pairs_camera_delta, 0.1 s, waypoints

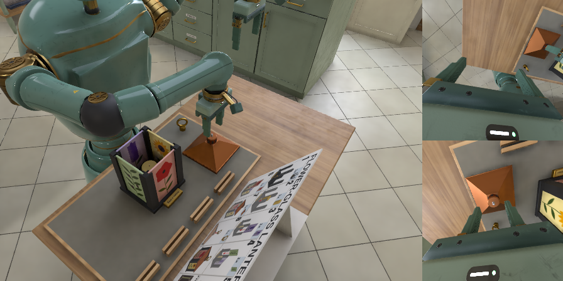R 6 -41 874, -3 67 74, -59 59 -55, 52. L 109 -323 912, -2 67 74, -57 60 -56, 110. Base. Camera 743, 2 -67 -74

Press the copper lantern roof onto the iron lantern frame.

R: position x=+0 y=+0 z=+0 rotation rx=+0.0 ry=+0.4 rz=+0.2 | L: position x=+0 y=+0 z=+1 | base forward=-1 left=+0 turn_left=+0.0
